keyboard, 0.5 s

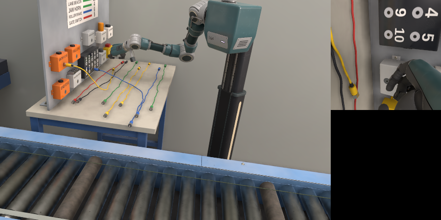R -266 542 1841, -13 66 74, -98 2 -19, 13, tips 17 28 107, 18 67 108, 6 44 74, -10 41 65, -22 39 59. Base. Camera 1486, 4 43 90, 100 -9 0

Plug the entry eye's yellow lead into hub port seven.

> a20 f41 w18 i1 e9
